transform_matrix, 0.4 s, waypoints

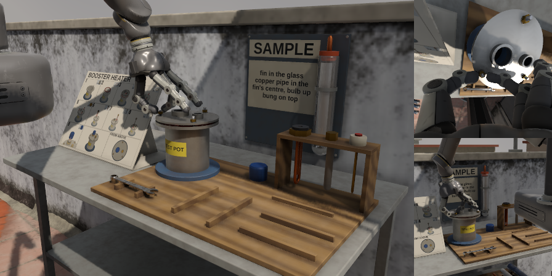R 594 281 185, 15 -21 -97, 26 -93 24, 14, tips 0 -21 158, 30 111 168, 0 17 160, -30 109 169. Base. Camera -30 -565 385, 67 70 -26, 72 -69 0
matrix: 0.953 0.263 0.150 0.594 0.291 -0.934 -0.210 0.281 0.085 0.243 -0.966 0.185; gripper: 0.014; thumb: 0.000 -0.021 0.158; index: 0.030 0.111 0.168; middle: 0.000 0.017 0.160; ring: -0.030 0.109 0.169
base: 0.000 0.000 0.000

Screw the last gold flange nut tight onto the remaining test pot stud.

matrix: 0.450 0.877 0.167 0.595 0.887 -0.418 -0.195 0.281 -0.101 0.236 -0.967 0.184; gripper: 0.013; thumb: 0.000 -0.019 0.158; index: 0.030 0.124 0.158; middle: 0.000 0.018 0.160; ring: -0.030 0.124 0.157
